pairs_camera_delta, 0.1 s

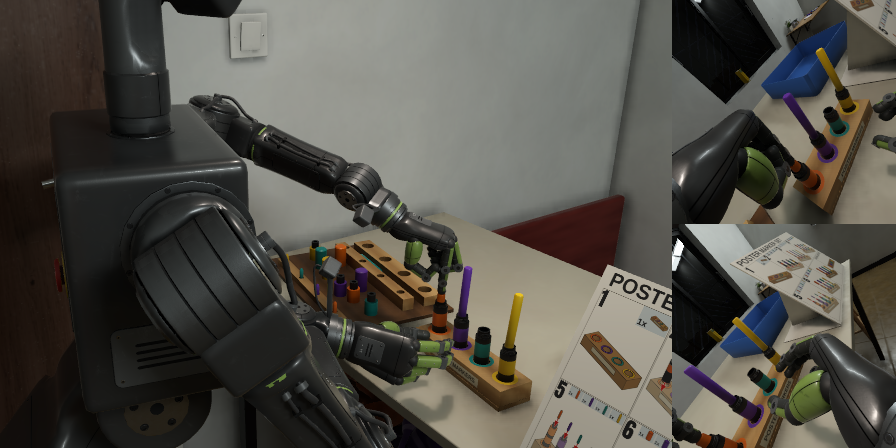R 150 181 1098, 76 6 65, 61 30 -74, 32, tips 15 23 124, 23 70 126, 6 71 126, -10 40 66, -21 39 60. L 180 107 1209, 24 94 24, -95 18 24, 0, tips 21 -44 81, 18 -45 124, 6 -44 74, -10 -40 66, -23 -38 60. Base. Camera 1405, 2 -93 -36

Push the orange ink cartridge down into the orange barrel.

R: position x=+0 y=+0 z=+0 rotation rx=-0.1 ry=+0.0 rz=+0.0 grip=+1 thumb thumb_x=+0 thumb_y=+0 thumb_z=+0 middle middle_x=+0 middle_y=+0 middle_z=+0 ring ring_x=+0 ring_y=+0 ring_z=+0 little little_x=+0 little_y=+0 little_z=+0 | L: position x=-3 y=+20 z=+9 rotation rx=+0.2 ry=-0.5 rz=+0.9 thumb thumb_x=+0 thumb_y=+0 thumb_z=+0 index index_x=+0 index_y=+1 index_z=-1 middle middle_x=+0 middle_y=+0 middle_z=+1 ring ring_x=+0 ring_y=+0 ring_z=+0 little little_x=+0 little_y=+0 little_z=+0 | base forward=+0 left=+0 turn_left=+0.0
